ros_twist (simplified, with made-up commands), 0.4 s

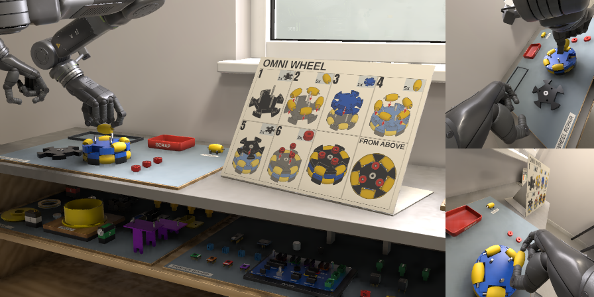R 430 -101 93, 17 -2 -98, 9 -100 4, 19, tips 17 23 107, 17 70 108, 6 45 63, -10 43 56, -22 42 51. L 422 153 136, 0 0 -100, -87 49 0, 14, tips 18 -27 107, 17 -67 108, 7 -44 74, -10 -40 66, -21 -39 59. Base. Camera -662 -1024 361, 86 47 -22, 48 -88 -1

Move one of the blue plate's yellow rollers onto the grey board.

right_twist: {linear: {x: 0.177, y: -0.148, z: 0.001}, angular: {x: 0.00, y: 0.00, z: 0.00}}
right_gripper: {position: 0.004}
right_thumb: {thumb_x: 0.002, thumb_y: 0.005, thumb_z: 0.000}
right_index: {index_x: 0.001, index_y: -0.002, index_z: 0.000}
right_middle: {middle_x: 0.000, middle_y: 0.000, middle_z: 0.000}
right_ring: {ring_x: 0.000, ring_y: 0.000, ring_z: 0.000}
right_little: {little_x: 0.000, little_y: 0.000, little_z: 0.000}
left_twist: {linear: {x: 0.000, y: -0.001, z: 0.000}, angular: {x: 0.00, y: 0.00, z: 0.00}}
left_gripper: {position: 0.014}
left_thumb: {thumb_x: 0.000, thumb_y: 0.000, thumb_z: 0.000}
left_index: {index_x: 0.000, index_y: 0.000, index_z: 0.000}
left_middle: {middle_x: 0.000, middle_y: 0.000, middle_z: 0.000}
left_ring: {ring_x: 0.000, ring_y: 0.000, ring_z: 0.000}
left_little: {little_x: 0.000, little_y: 0.000, little_z: 0.000}
cmd_vel: {linear: {x: 0.000, y: 0.000}, angular: {z: 0.000}}
